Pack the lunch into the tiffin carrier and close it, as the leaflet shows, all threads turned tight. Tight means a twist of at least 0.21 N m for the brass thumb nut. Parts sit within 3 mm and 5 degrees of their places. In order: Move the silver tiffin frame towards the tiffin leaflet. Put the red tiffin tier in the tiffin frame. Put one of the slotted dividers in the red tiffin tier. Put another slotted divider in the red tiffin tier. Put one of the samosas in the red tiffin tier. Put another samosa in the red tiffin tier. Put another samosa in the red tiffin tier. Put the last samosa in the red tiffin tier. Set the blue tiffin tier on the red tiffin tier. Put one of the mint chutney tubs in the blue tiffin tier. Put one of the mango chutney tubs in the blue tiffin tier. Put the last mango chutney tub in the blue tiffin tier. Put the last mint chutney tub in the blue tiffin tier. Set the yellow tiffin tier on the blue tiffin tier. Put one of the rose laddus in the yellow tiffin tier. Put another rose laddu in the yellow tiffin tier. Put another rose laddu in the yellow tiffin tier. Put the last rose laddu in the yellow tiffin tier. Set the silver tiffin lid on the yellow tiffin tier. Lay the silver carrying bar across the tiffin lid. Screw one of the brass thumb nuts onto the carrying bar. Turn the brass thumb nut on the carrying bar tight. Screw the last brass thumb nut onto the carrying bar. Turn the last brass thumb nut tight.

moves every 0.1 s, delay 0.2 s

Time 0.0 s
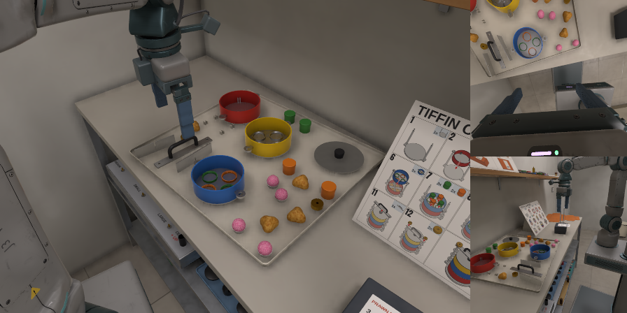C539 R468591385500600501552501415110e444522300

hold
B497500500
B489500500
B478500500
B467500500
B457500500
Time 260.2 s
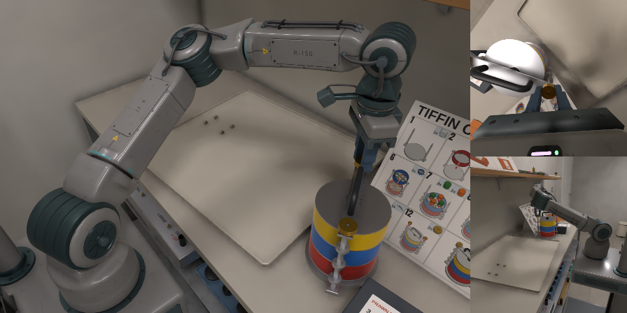C539 R557621384501600501495499600027e476576416

R501500501500500500510
R501500501500500500507
R500500500
hold
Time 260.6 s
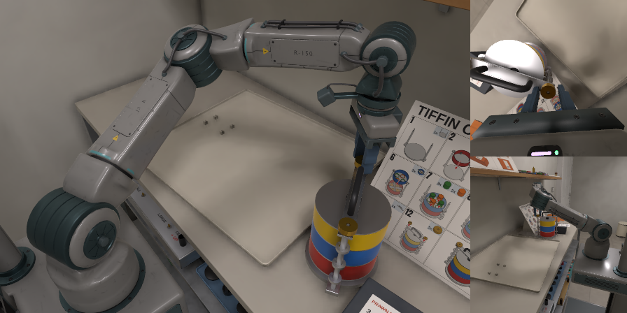C539 R557621384501600500495500600037e476576416

R500500499501487500500e500498498
R500500500500464500500
R500500499500448500500e496486494
R499500500500443500500
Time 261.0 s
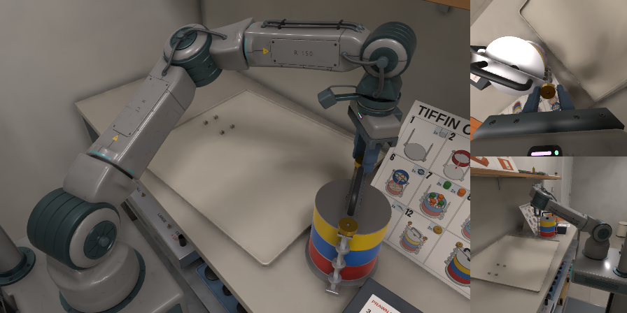C539 R557621384501600501481499598034e476575416

R500500500500443500500e495484492
R500499500500443499500
R500500499500443499500e495483491
R500500499500442499500
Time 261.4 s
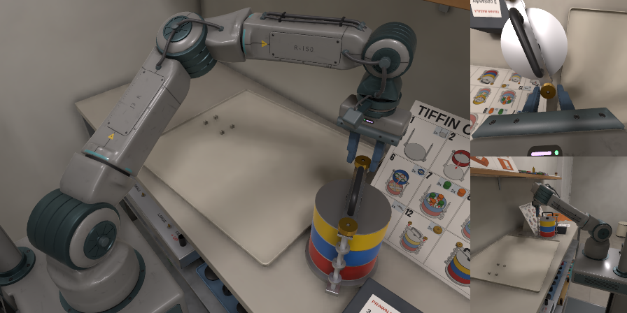C539 R557621384500600501414500551034e475569413

R500500500499442500500e496484489
R500500500499443500500
R500500500500443500500e497484487
R500499499500443500500
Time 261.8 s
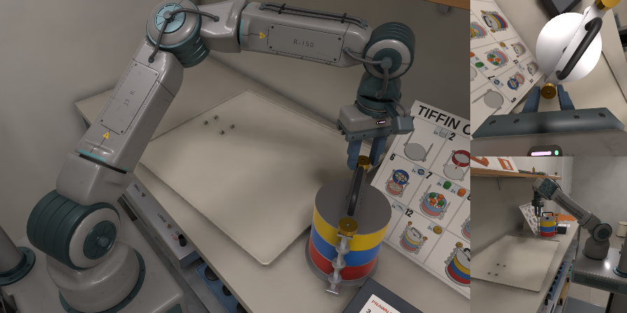C539 R557621384500600501405501468034e472561408

R500500499500443499500e497484485
R500500500500443499500
R500500500500443500500e498486484
R500499500500443500500
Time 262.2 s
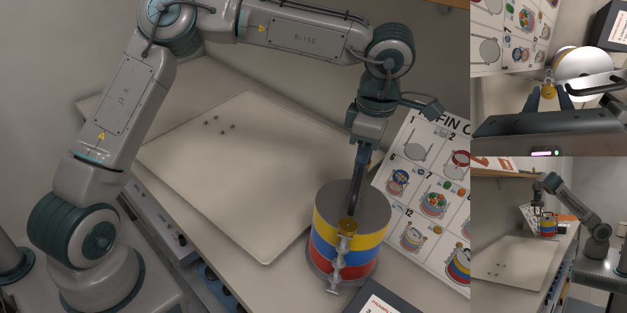C539 R557621384501600501462501408034e471554402

R500500500500442500500
R500500500500442500500e499488483
R500500500500443499500
R500500500500443499500e499491485
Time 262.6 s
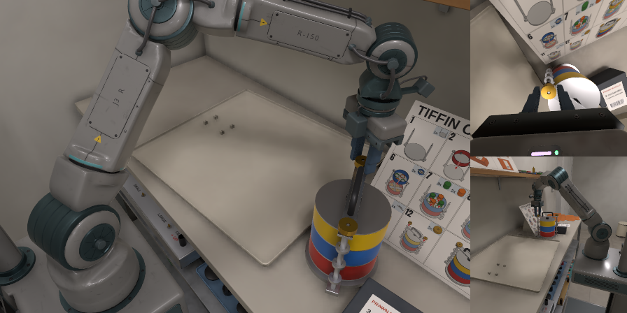C539 R557621384500600501545501411034e471547394

R500499499500443499500
R500500500499443500500
R500500500499456500500
R500500500500478500500
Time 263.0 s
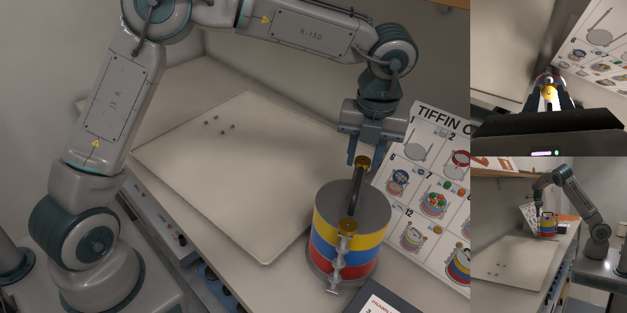C539 R557621384501600501597500476034e471543387

R500500500500494500493
hold
R500500500500501500493
hold
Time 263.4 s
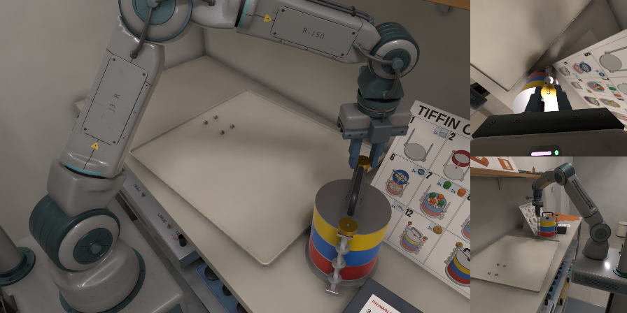C539 R557621384500600501600500506028e471541383

R500500500500513500500
R500500500500536500500e499505513
R500500500501552500500
R500500500500557500500e499510518
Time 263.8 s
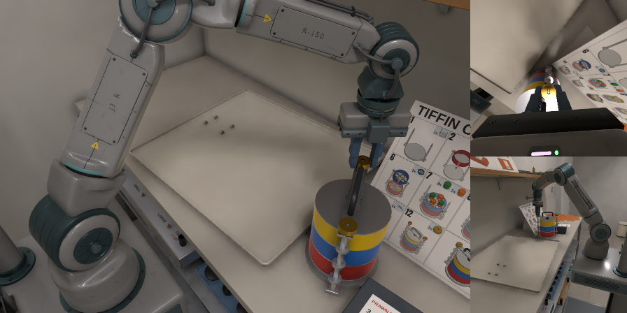C539 R557621384500600501600500491027e471542384

R500500500500557500500
R500500500500557500500e500512518
R500500500500557501500
R500500500500557501500e502514518
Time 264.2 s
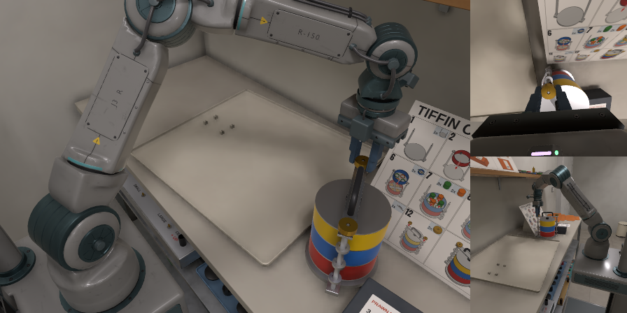C539 R557621384501600501560500420027e470545391

R500500500500557500500
R500500500500558500500e502515518
R500500500501558500500
R500500500501557500500e503517516
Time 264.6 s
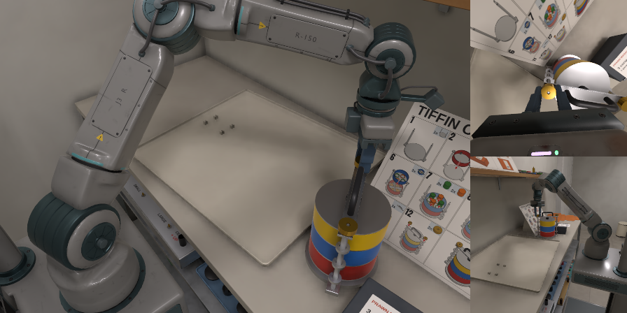C539 R557621384501600501478501402027e471551399

R500500500500557501500
R500500500500557501500
R500500500500557500500e504517514
R500500500500558500500
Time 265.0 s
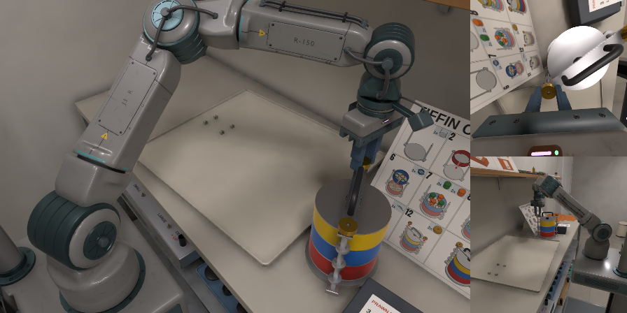C539 R557621384500600501412501452027e472558406

R500500500500558500500e505518512
R500500500500557501500
R500499500500557501500e505518509
R500499500500557500500
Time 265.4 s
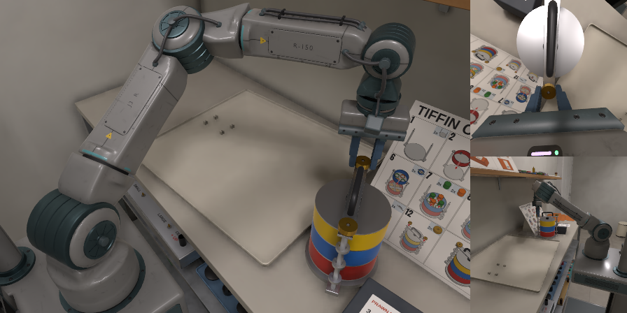C539 R557621384501600501407500536027e473566411

R500499501500557500500e506517508
R500499501501557501500
R500499501501545500500
R500499500500522500500e503507502
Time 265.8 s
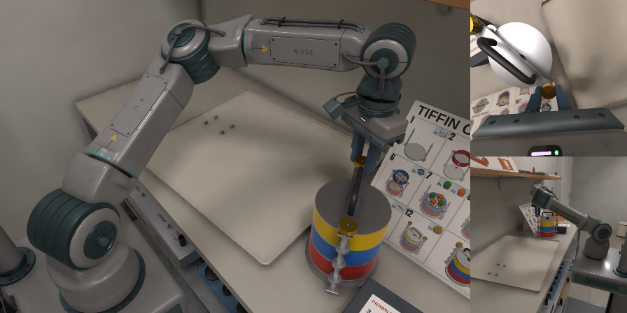C539 R557621384501600501465500594027e476573415

hold
hold
R500499501500500500500
hold
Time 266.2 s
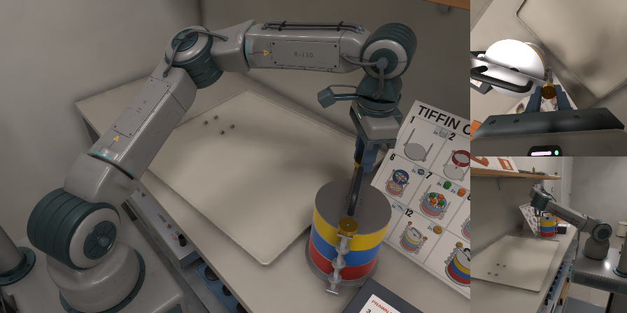C539 R557621384501600501495499600027e477576416

hold
R500499501500500500510
R500499501500500500507
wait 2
R500501499500487500500
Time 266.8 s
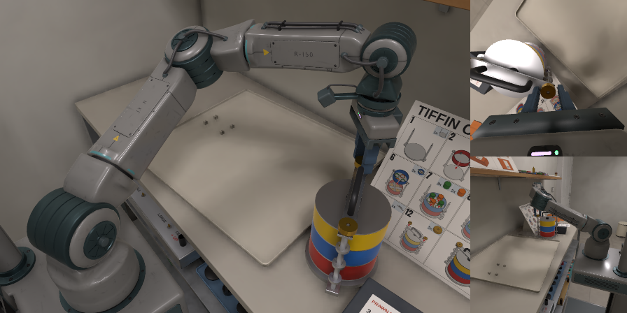C539 R557621384501600501495499600034e477576416

R500501499500465500500e497490496
R500500499500449500500
R500500500500444500500e495485493
R500499500500443499500
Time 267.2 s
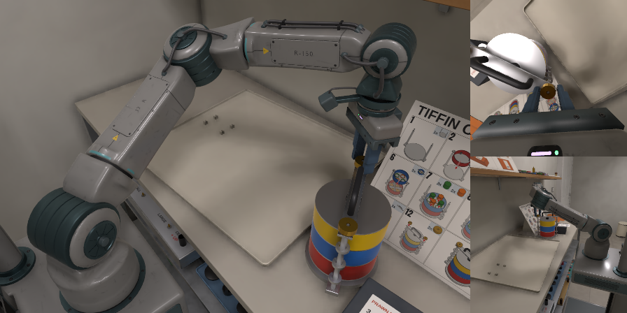C539 R557621384501600501472499596034e476574416

R500500500500443499500e495484492
R499500500500444500500
R500500500500444500500e496484490
R500499500500443499500
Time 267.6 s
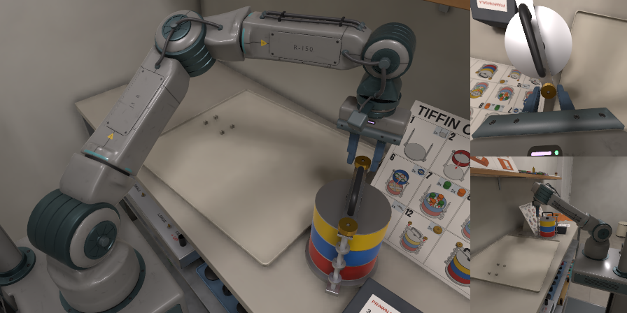C539 R557621384501600501409500542034e474567412

R500500499500443499500e496484488
R500500499500444500500
R501500500499444500500
R500499500500443499500e497484486
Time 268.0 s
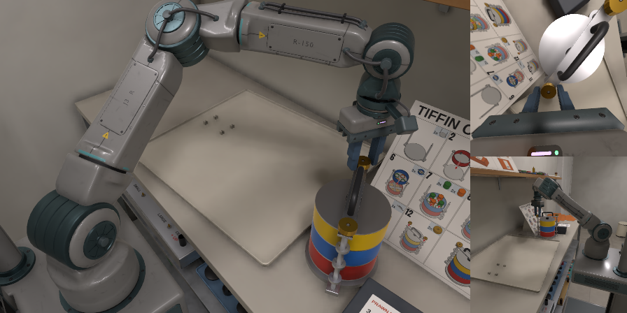C539 R557621384501600501408501460034e472560407

R499499500500443499500
R500500500500444500500
R500500500500444500500e499487484
R500500499500443499500
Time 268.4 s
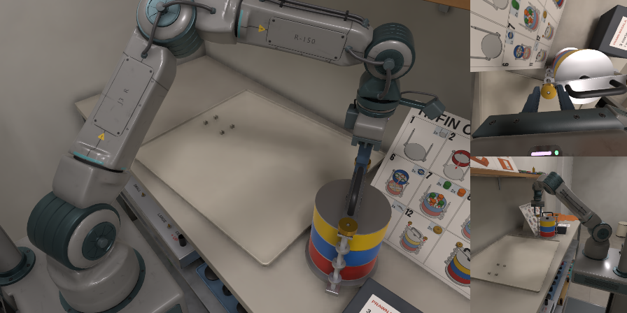C539 R557621384501600501469501405034e471553401

R500500500500443499500
R500500500500444500500e500489484
R500500500499444500500
R500500501499443499500
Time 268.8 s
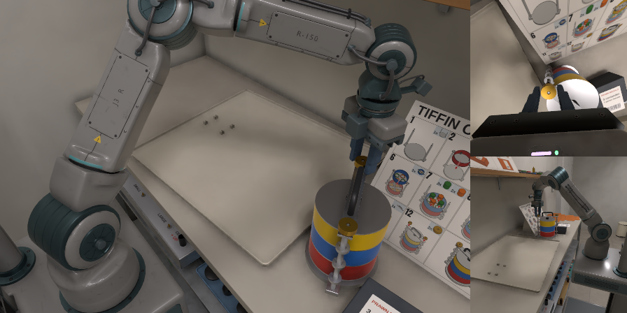C539 R557621384501600501551501414034e471547393

R500499499500443499500e500492485
R500500499500444500500
R500501501500444500500
R500499500500444500500
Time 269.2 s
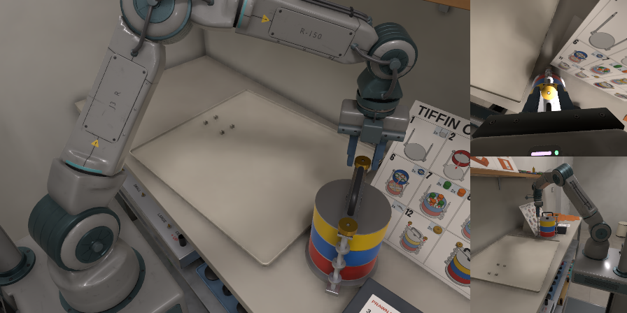C539 R557621384501600501598499481034e471543386

R500499499500444500500e501494487
R500500500500456499500
R500501501500478500500
R500500499500494500493
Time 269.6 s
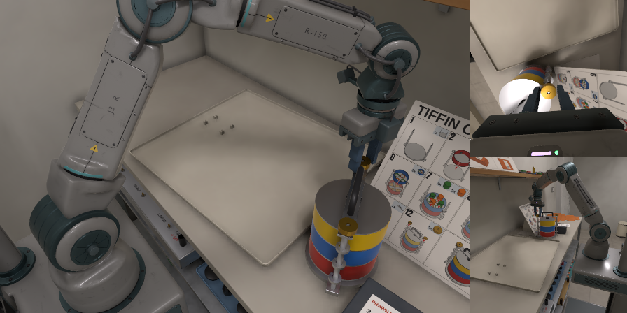C539 R557621384500600501580499560034e472540379

hold
R500499500500501500493
hold
R500499500500513500500
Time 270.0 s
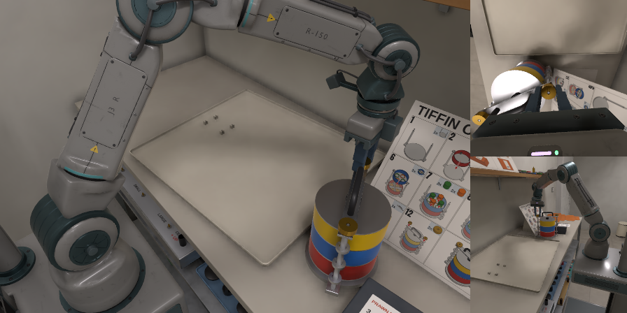C539 R557621384500600501566499575028e472539378

R500499500500535500493
R500499500500550500504e498505514
R500500500500554500500
R500500500500555500500
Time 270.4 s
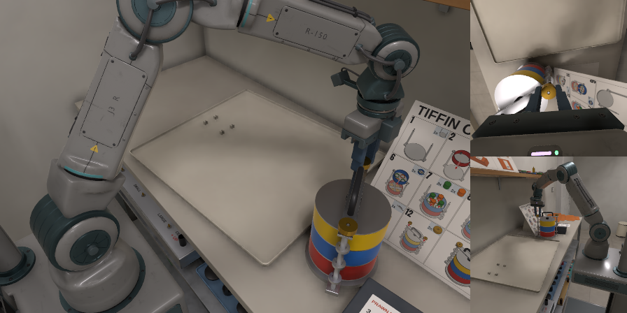C539 R557621384500600501582499557027e472540379

R500500500500555500500e499508516
R500499500500555500500
R500499500500556500500e500510518
R500499500501556500500
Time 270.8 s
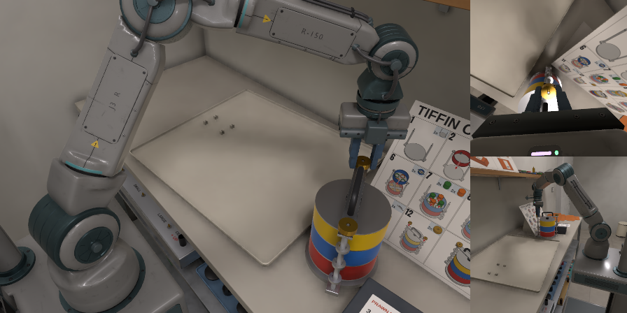C539 R557621384501600501598500479027e471543386

R500499500501555500500
R500499500500555501500e501513518
R500499500500555501500
R500499500500555501500e502515517
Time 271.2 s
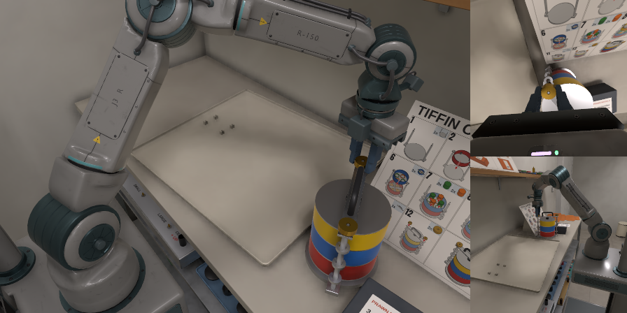C539 R557621384501600501550500414027e470546393

R500499500500556500500
R500499500500556500500e502516516
R500499500500555500500
R500499500500555500500
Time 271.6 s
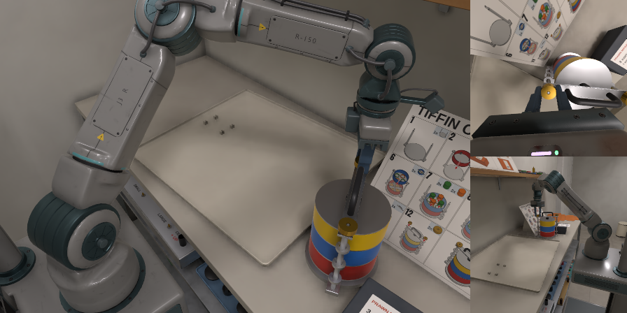C539 R557621384500600501470501405027e471553401

R500499500500555500500e504517515
R500499500500556500500
R500499500500556500500
R500499500501555500500e505518511
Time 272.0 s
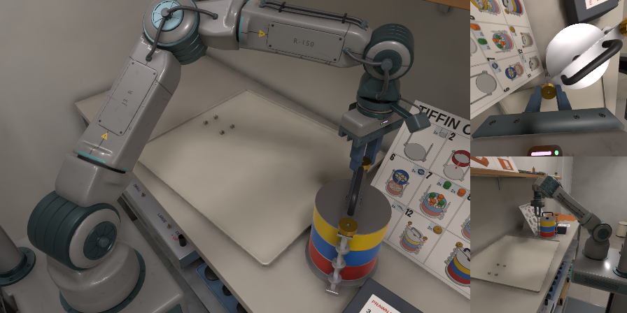C539 R557621384501600501410501457027e472560407

R500499500501555501500
R500499500500543501500
R500499500500522500500
R500499499500507500504
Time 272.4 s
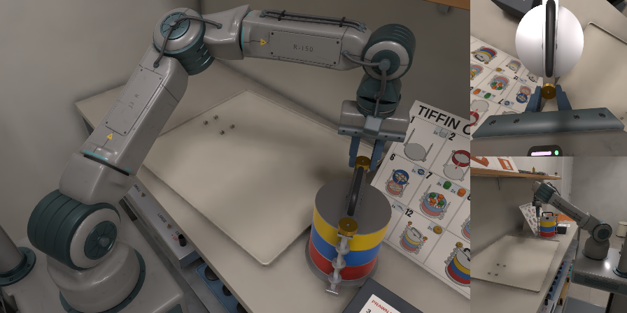C539 R557621384500600501407500537028e474567412

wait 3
R499500500
hold
hold
R499500500500508500500
R499500500500515500500
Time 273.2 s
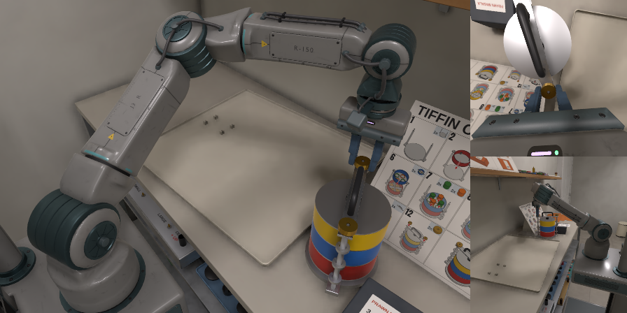C539 R557621384501600501415500553029e474568413

R500500500500512500500
R500500500500505500504
hold
hold
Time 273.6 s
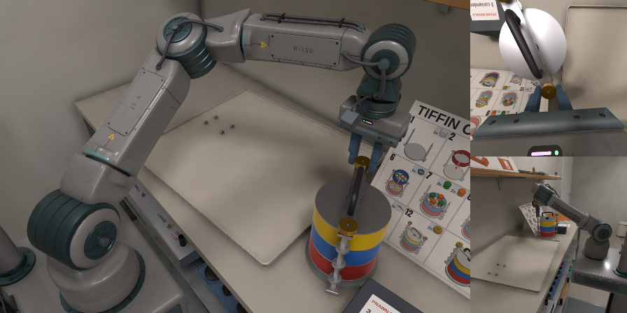C539 R557621384501600501423500564029e474569413

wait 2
R499500500500511500500e502506504
R499500500500519500500
R500500500500515500500
hold
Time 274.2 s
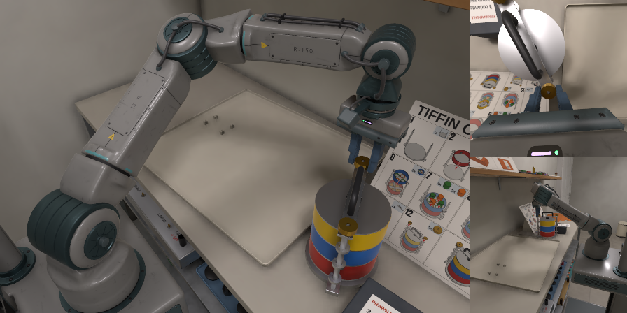C539 R557621384501600501428500569030e475570414

hold
R500500500500517501500
R500500500500530501500
R500500500500523500500e502508504
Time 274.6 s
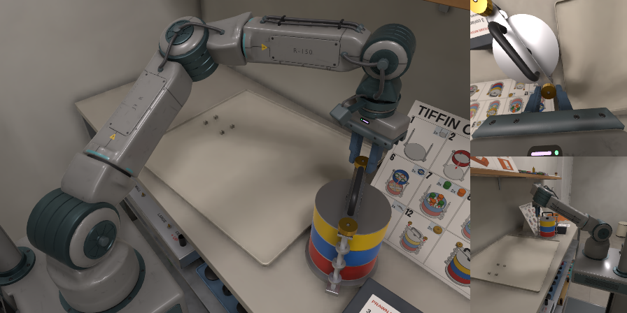C539 R557621384501600501437500578029e475571414

hold
R500500501500501500504
hold
hold
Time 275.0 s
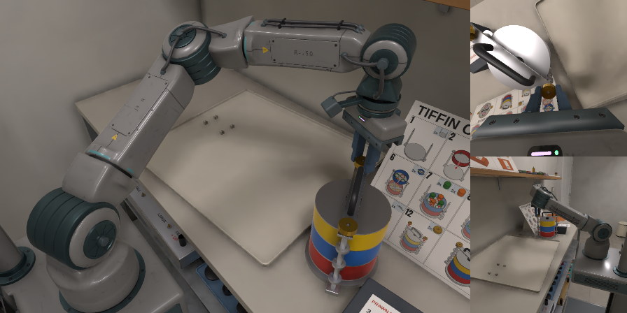C539 R557621384501600501463500593028e476574416

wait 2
R500500500500517500500
R500500500500532500500
R499500500501525501500e503508502
R499500501501510500504
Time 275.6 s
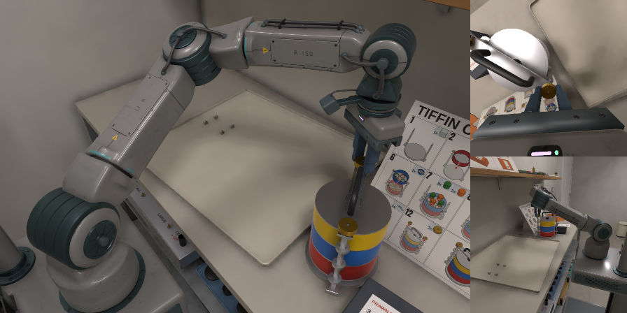C539 R557621384501600501478500598029e476574416

hold
hold
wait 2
R500500501500511501500
R500500501500521501500
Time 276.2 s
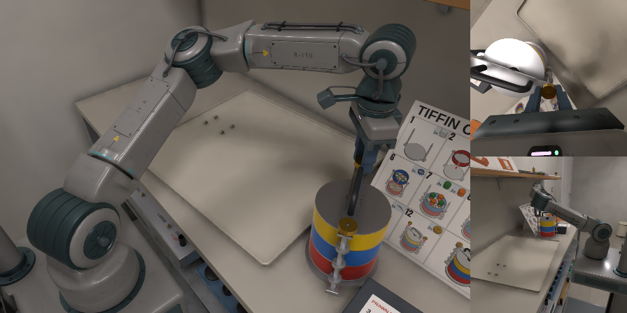C539 R557621384501600501493499600029e477577417

R500500501500516500500
hold
hold
R500500501500500500510
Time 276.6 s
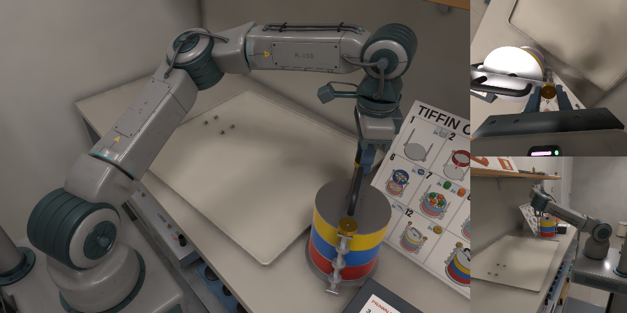C539 R557621384501600501513499599030e477578417

R500500501500500500505
R500500500500496500500
R500500499500478500500e499495498
R500500499500459500500
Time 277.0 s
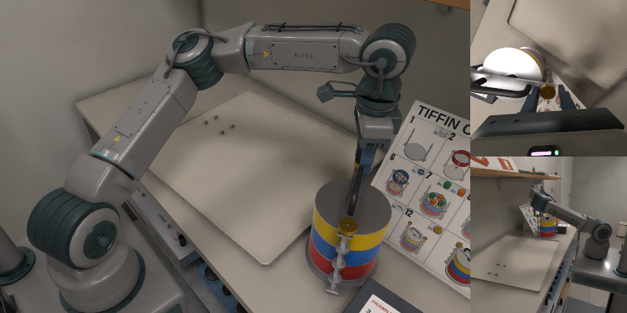C539 R557621384501600501513499599034e477578417

R500500500500450500500e496487495
R500499500500448500500
R500500500500447500500e496486493
R500500500500447499500
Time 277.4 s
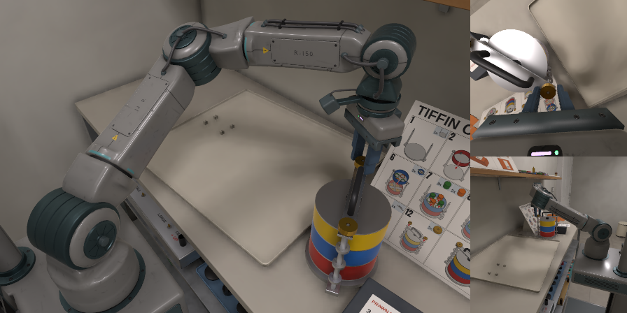C539 R557621384501600501464499593034e476574415

R500500500500447499500e495485492
R499499500500448500500
R500500499500448500500e497485491
R500500499500447500500
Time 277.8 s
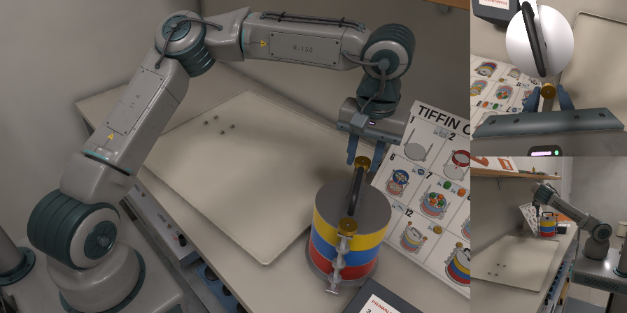C539 R557621384501600501408500539034e474567412

R500500500500447500500e497485489
R500499500500448499500
R500500500500448499500
R500500499500448500500e498486487
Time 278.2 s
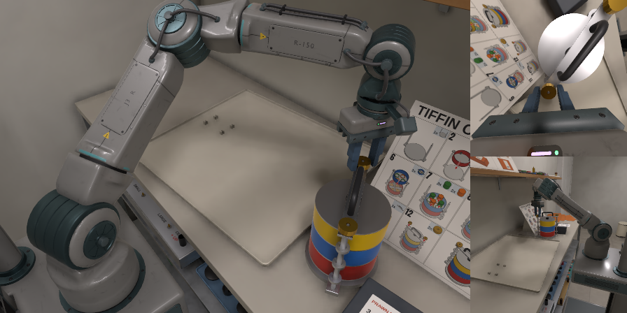C539 R557621384500600501407501463034e473560408

R500500499500448500500
R500500500500451499500
R500499500500469499500e498493493
R500499500500489500493
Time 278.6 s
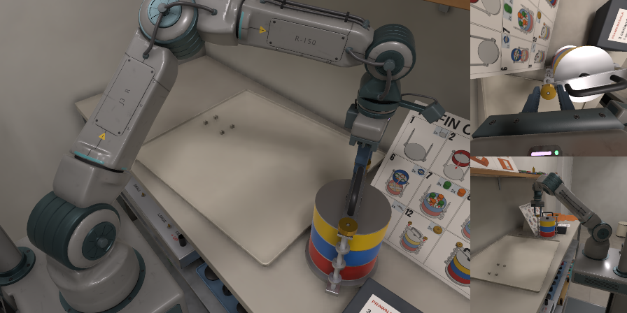C539 R557621384500600501460501408034e471554402

hold
R500500500500500500493
hold
R500500500500503500500
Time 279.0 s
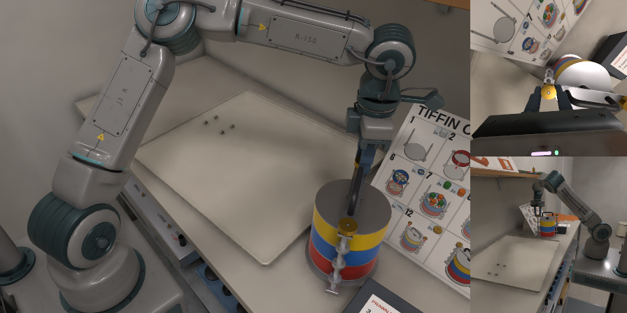C539 R557621384501600501487501401030e471552400

R500500500500517500500
R500500500500532500500
R500500500500538501500
R500500500500537501500e502512511
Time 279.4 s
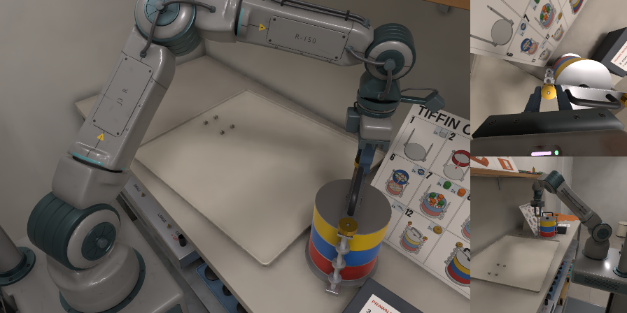C539 R557621384501600501477501403029e471553400

R500500500501524500500
R500501501500509500504
R500500501500502500500
hold
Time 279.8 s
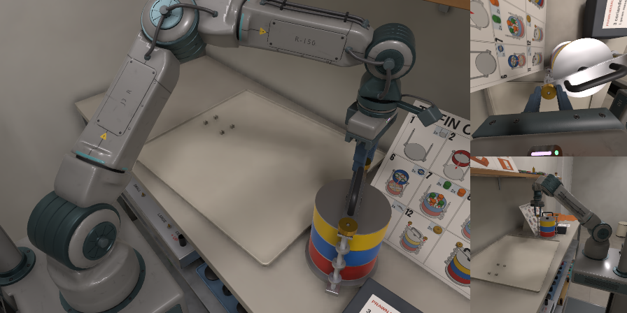C539 R557621384500600501435501424030e472557404

hold
hold
R500500500500510500500
R500500500500518500500
R500500500500514500500
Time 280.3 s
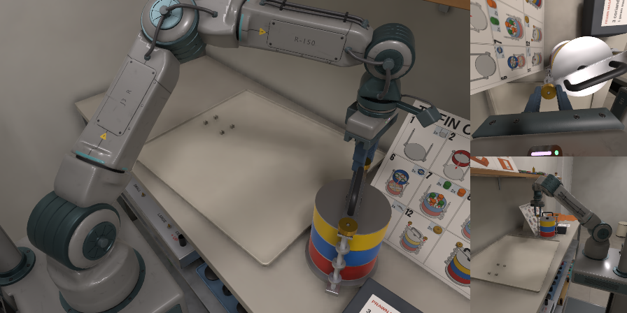C539 R557621384500600501434501425029e472557404

hold
hold
R500500500500517500500
R500500500500533500500e502511510
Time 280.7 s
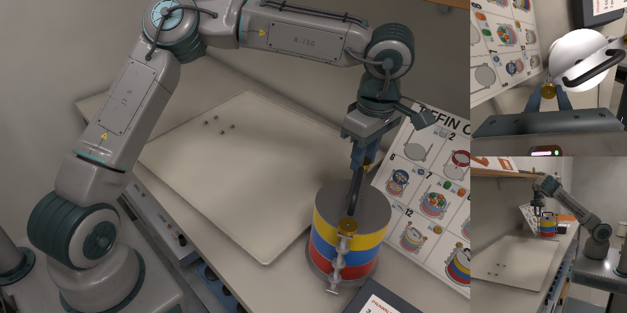C539 R557621384500600501422501438029e472558405

R500500500500539500500
R500501500501537500504
R500501500501524500500
R500500499500509500504
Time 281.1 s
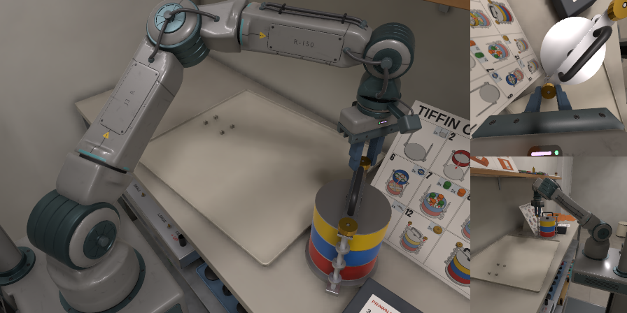C539 R557621384500600501404501472029e473561408

hold
R500500500
R500500500500501500500
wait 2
R500500500500510500500e501506504
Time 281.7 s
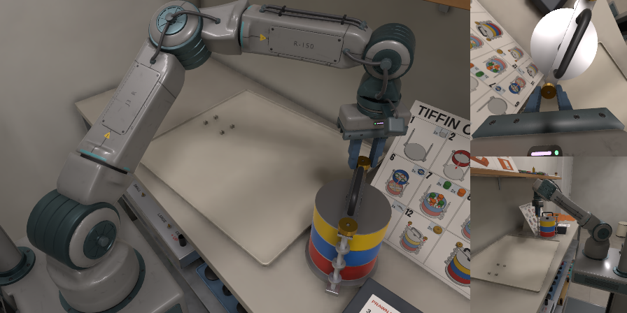C539 R557621384500600501400501492029e473563409

R500500500500518500500
R500500500500514500500
hold
hold
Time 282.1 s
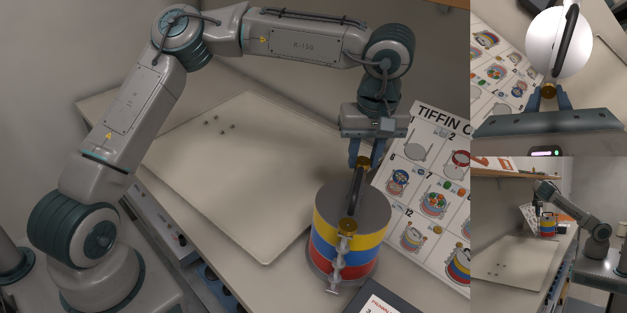C539 R557621384501600501400500508030e473564410

R500500500500517500500
R500500500500534500500
R500500500500540500500e504514508
R500500500500536500504
